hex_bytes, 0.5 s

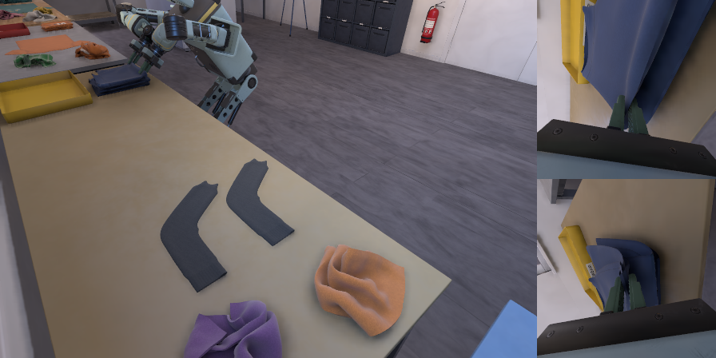R -801 564 1826, -57 66 -48, 51 75 42, 10. L -685 565 1663, -57 66 -49, 50 75 43, 8. Base. Camera 626, 0 61 79, 100 0 0

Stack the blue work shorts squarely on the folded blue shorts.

842815820800800800EFC84581781F800800800F4C800800800
